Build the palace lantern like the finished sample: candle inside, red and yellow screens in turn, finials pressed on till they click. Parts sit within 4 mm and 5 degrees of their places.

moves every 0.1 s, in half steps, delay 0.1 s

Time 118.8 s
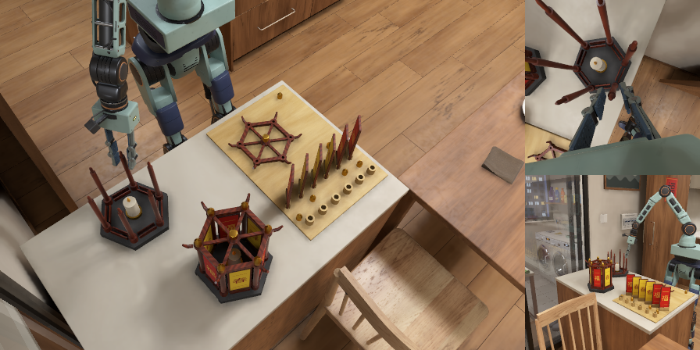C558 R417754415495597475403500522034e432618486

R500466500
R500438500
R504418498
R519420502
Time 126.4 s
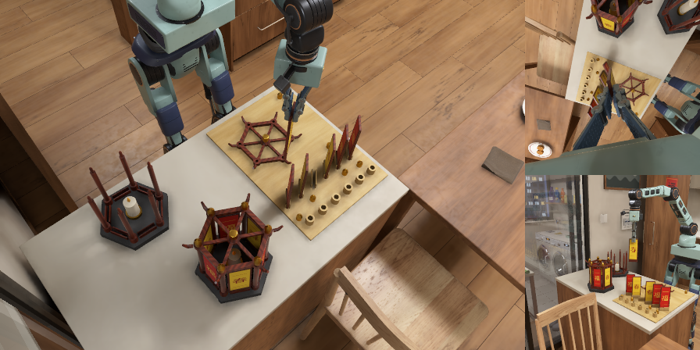C558 R524696413501600500403501524006e475625485

R403502448499516503500
R406502449498516501500
R406500449500518500500
R405500448500518500500
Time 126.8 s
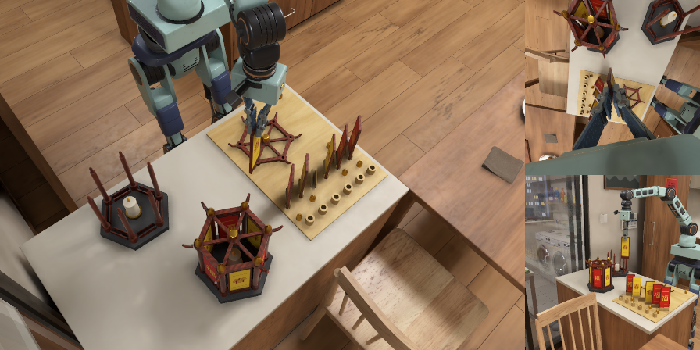C558 R503697401501600500407501536006e467625481

R405500448500516500500
R403502448501518502500
R404506450498518501500
R405518454498518501500
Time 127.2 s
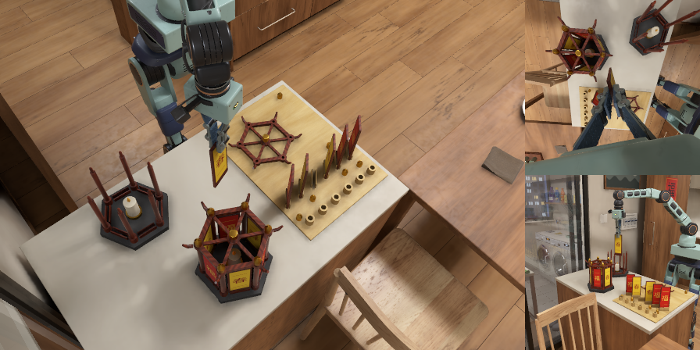C558 R483697390501600501412501548006e461629475

R406530460500518500500
R410548467501518502500
R416562476498518501500
R425574487498518501500
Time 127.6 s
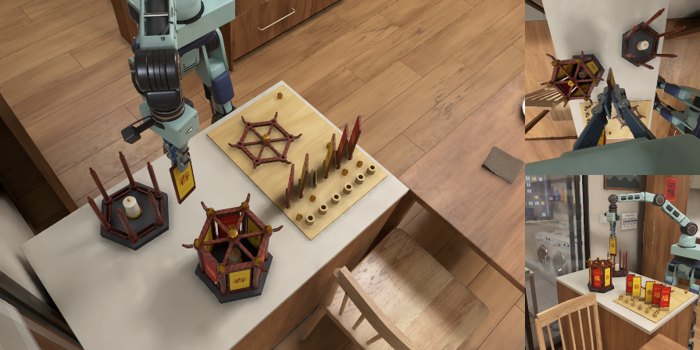C558 R462705381501600501420500560006e453635468

R432580492498518501500e465510486
R432586492500518500500e465516486
R433586494500516500500
R433586494498516501500
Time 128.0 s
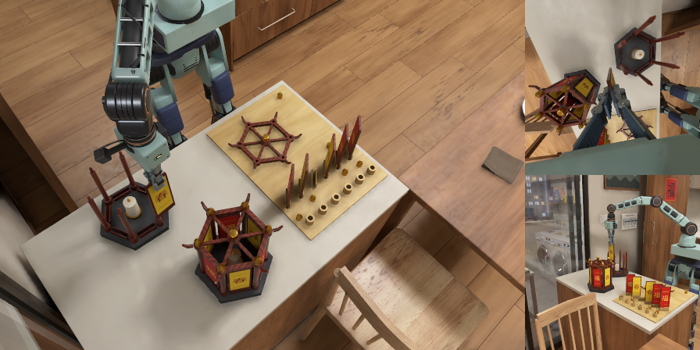C558 R447723379501600500428500570006e446638466

R438584494498516501500
R449576495500514500500
R463566497500510500500
R481548498
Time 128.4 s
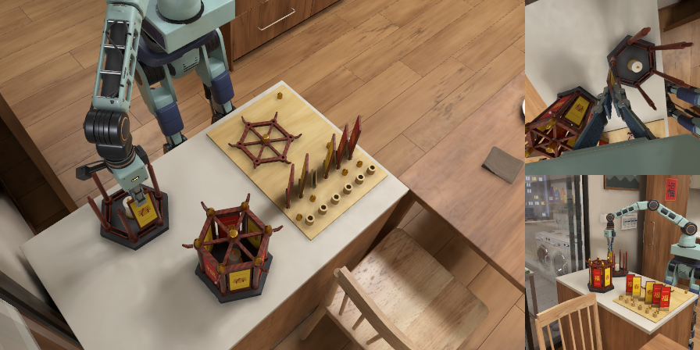C558 R435741378501600500436501577006e440644461

R493532499
R500516500
R500506500
hold
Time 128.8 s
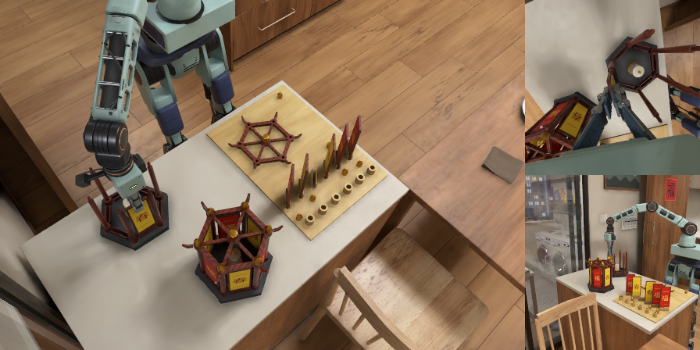C558 R433747377501600500437501578006e439647460

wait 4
R496500506
R490500511
R491506509
R495514504
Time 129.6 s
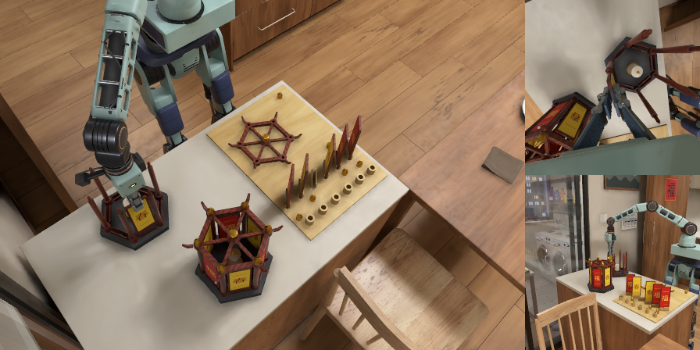C558 R432747379501600500437501578006e439646461

R500522500
R500524500
R500526500
R500524500
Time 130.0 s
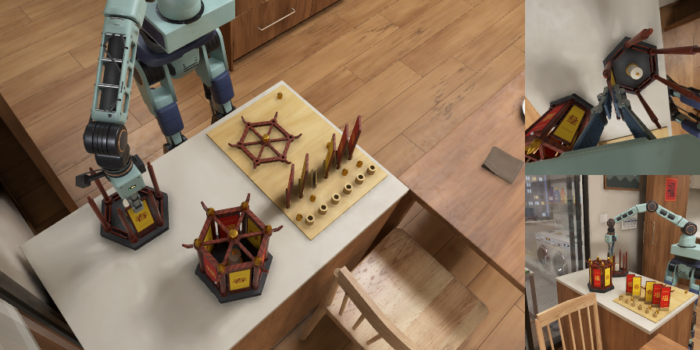C558 R432751379501600500437501578006e439647460

R500516500
hold
hold
R500506500500500500510
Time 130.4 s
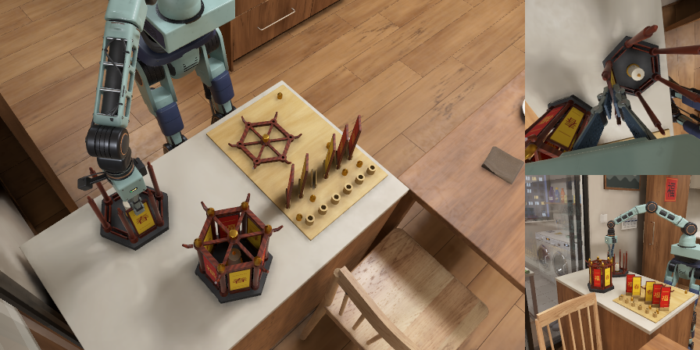C558 R432753379501600500437501578006e439649459

R500506500500500500504
hold
hold
hold
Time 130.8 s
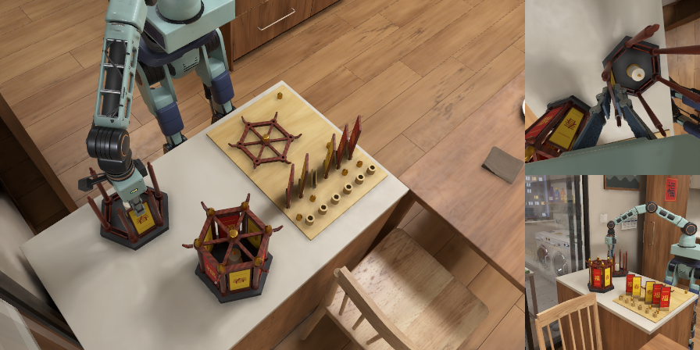C558 R432754379501600500437501578010e439649459

hold
hold
R500494500
R500486500
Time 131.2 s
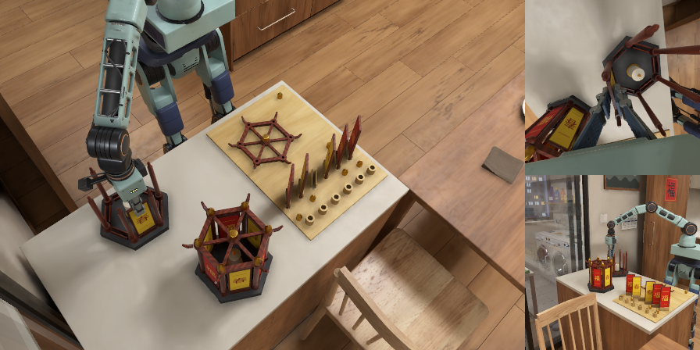C558 R432754379501600500437501578010e439649459

R500482500
R500482500
R500482500
R500480500
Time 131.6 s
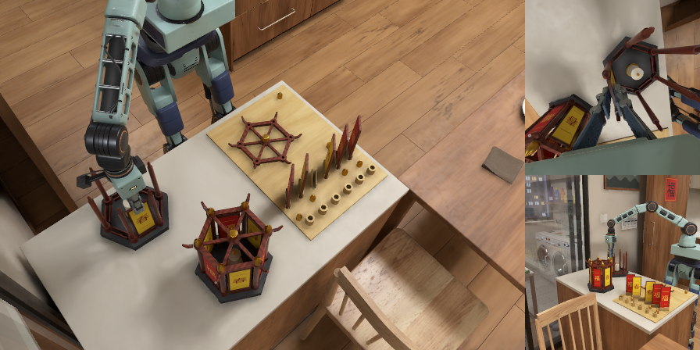C558 R432751379501600500437501578010e439647460

R500480500
R500480500
R500468500
R505454502
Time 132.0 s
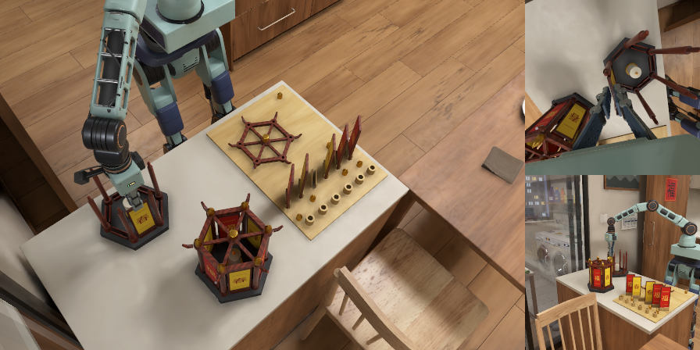C558 R432747379501600500437501578010e439645461

R525450510500496500500
R548458522500492500500
R573464532500486500500
R590466542502484499503
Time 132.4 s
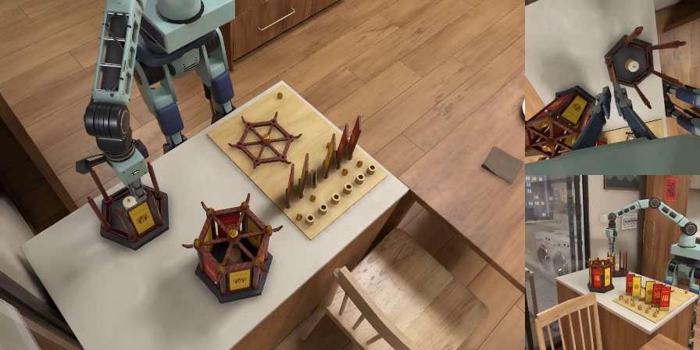C558 R437737382501600499435501576010e442639465

R599472546502484499500
R599478546500484500503e532462536
R599486546500482500500
R602492547502482499500
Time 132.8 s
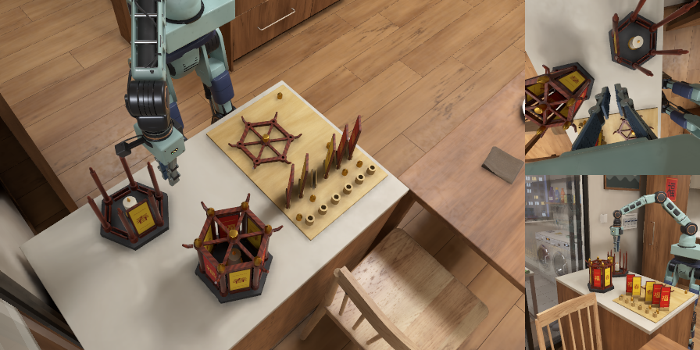C558 R457731391501600499426501568014e449629473

R601502545502484499500
R601508545500484500500
R599512546500484500503
R599512546500484500500
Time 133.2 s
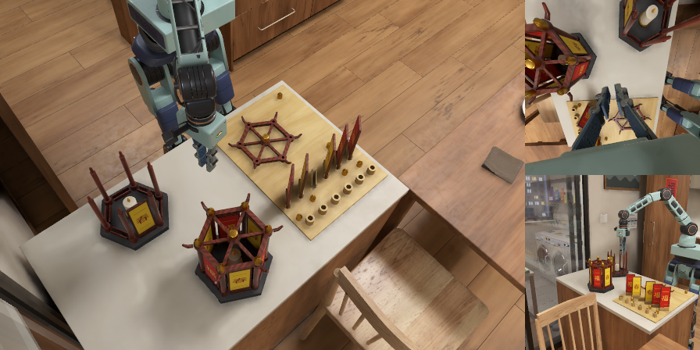C558 R479731402501600500418501557014e458625479

R602514547502482499500
R601512545500482500500
R602512547500482500500
R600514548500484500503
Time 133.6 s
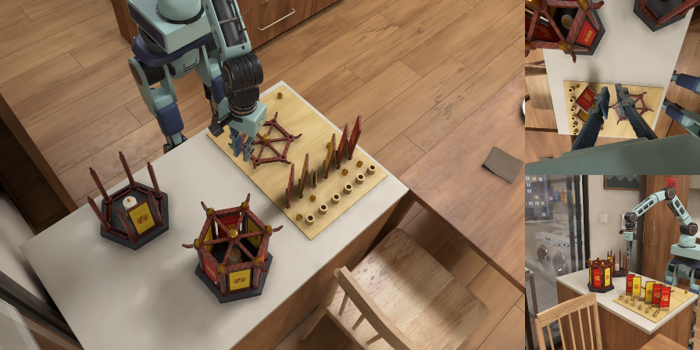C558 R501734412501600500411501546017e466624482

R599514546500484500500
R601512545500484500500e537512503
R602512547501484497500e538514502
R598512544501484497500e545518506
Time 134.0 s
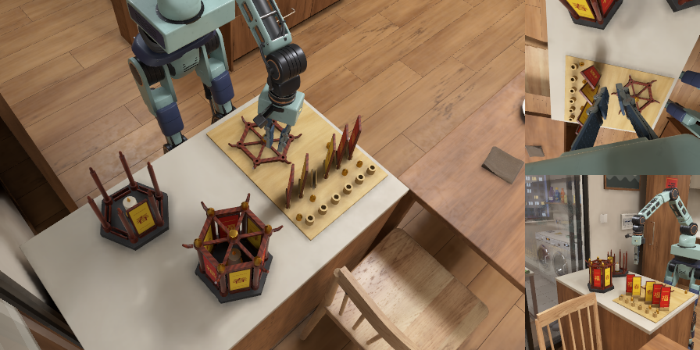C558 R523736423500600500406500535020e476626484

R601514545500482500500e547522507
R602512547500482500503
R602512547500484500500
R599514546499484498504
